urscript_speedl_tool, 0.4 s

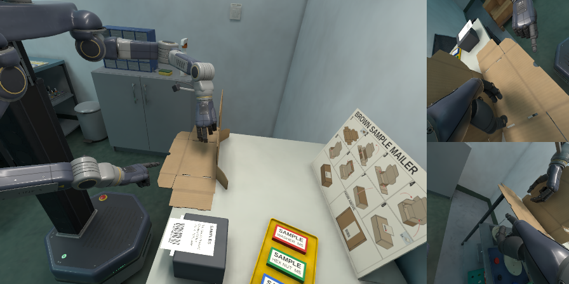R -229 576 537, 13 98 17, 62 -21 75, 0, tips 32 83 88, 27 145 95, 5 40 64, -10 38 59, -21 38 55. L -11 446 708, 14 95 27, -1 -27 96, 36, tips 15 -21 124, 24 -72 125, 6 -72 125, -10 -40 66, -21 -39 59. Base. Camera 1319, 3 56 83, 100 -6 0

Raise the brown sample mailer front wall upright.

speedl(in_tool([-0.001, 0.000, 0.002, -0.02, -0.01, -0.01]), a=5) # right
rq_move(255) # right
set_thumb([0.000, 0.000, 0.000]) # right
set_index([0.000, 0.000, 0.000]) # right
set_middle([0.000, 0.000, 0.000]) # right
set_ring([0.000, 0.000, 0.000]) # right
set_little([0.000, 0.000, 0.000]) # right
speedl(in_tool([-0.007, -0.045, 0.058, 0.00, 0.01, 0.02]), a=5) # left
rq_move(158) # left
set_thumb([0.000, 0.000, 0.000]) # left
set_index([0.000, 0.000, 0.000]) # left
set_middle([0.000, 0.000, 0.000]) # left
set_ring([0.000, 0.000, 0.000]) # left
set_little([0.000, 0.000, 0.000]) # left
set_base([0.000, 0.000, 0.000])
